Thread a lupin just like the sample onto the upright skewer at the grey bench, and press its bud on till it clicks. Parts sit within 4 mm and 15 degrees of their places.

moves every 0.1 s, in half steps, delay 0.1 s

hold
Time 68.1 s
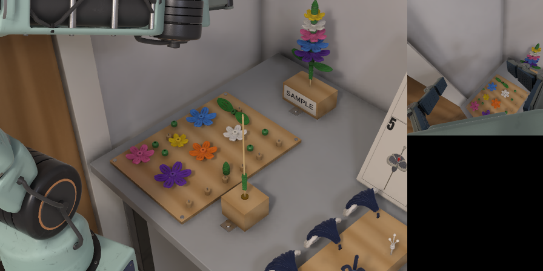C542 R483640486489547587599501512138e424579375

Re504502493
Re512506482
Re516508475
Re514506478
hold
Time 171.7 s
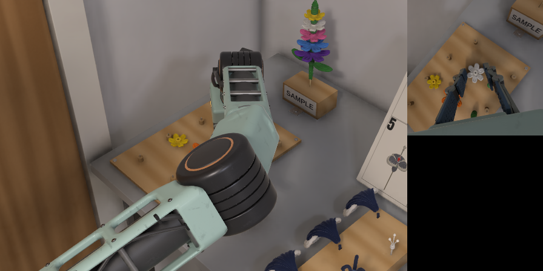C542 R507723504495586550600500509042e505640384

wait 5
R500498500
R500492500
R500484500
R500474500500502500500
R498450496500508500500
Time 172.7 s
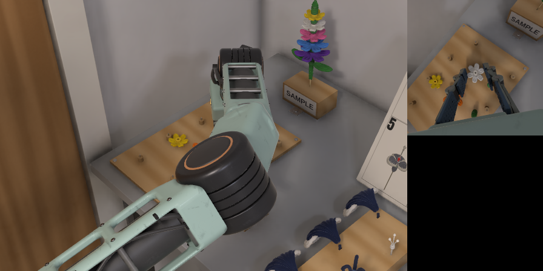C542 R507721504495586550600500509042e505639384

R497426491500514500500
R493412478500520500500
R487408465498526499500
R483408453498530499500
R481412445500532500500
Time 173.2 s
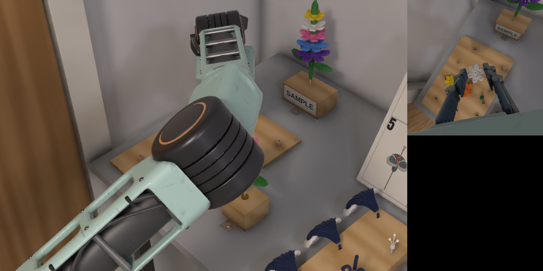C542 R504699498505586551600500491042e500622378

R481420438499532502500e457412448
R480426432497534501500e453418448
R480428428497534501500e442418446
R483432423497534501500e434422443
R487436418499534502500e429430440
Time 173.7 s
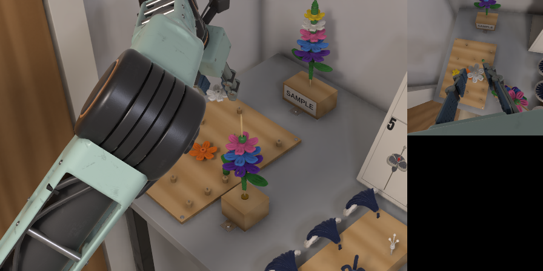C542 R499678480521586547592500460042e487597364

R491442415499532502500e428438439
R501452410497530501500e427446436
R512464408497528501500e431456441
R524482423497522501500e448470452
R529498440497516501500e469484468
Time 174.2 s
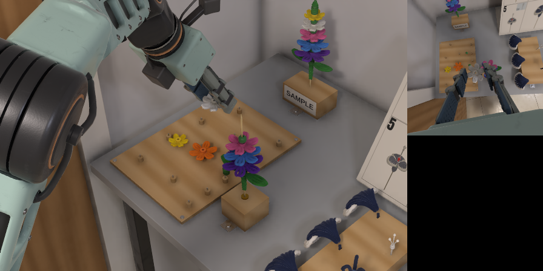C542 R499665457533586539577500436042e466581347

R528508461497510501500
R521508475500506500500
R511504490500502500500
hold
hold
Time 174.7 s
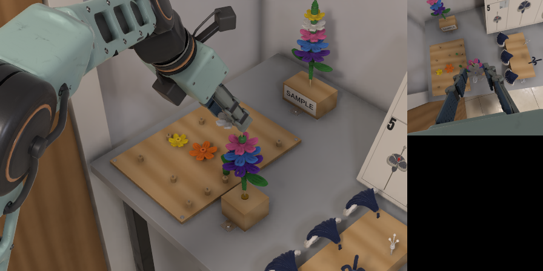C542 R504666449535586537572500431042e461578341

hold
R507500512
R514502526
R518502531
R518502528
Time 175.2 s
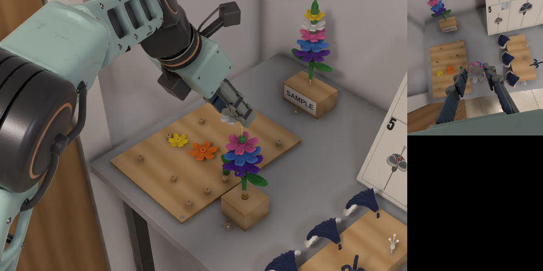C542 R506666452535586536573500431042e465580344

R511500519
R507500512
R502502504
R502504501
R500508500
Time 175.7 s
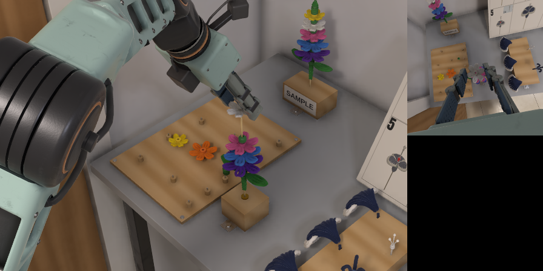C542 R509667456535586536572500431042e469582347

R500510500
R500512500
R500510500
R498506499
hold
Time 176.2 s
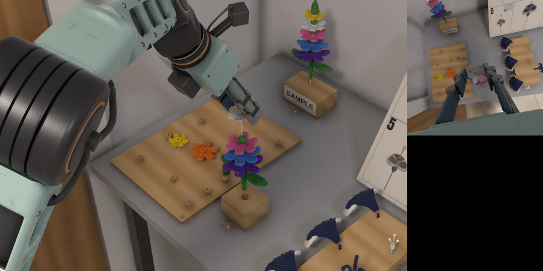C542 R509669456535586536572500431042e470582348

R500500500
hold
R500504500
R500516500
R501530498
R503536499
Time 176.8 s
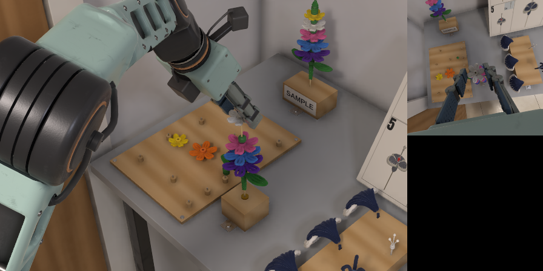C542 R509672456535586536572499431042e470583348

R500536500
R501528498
R500516500
hold
R500502500
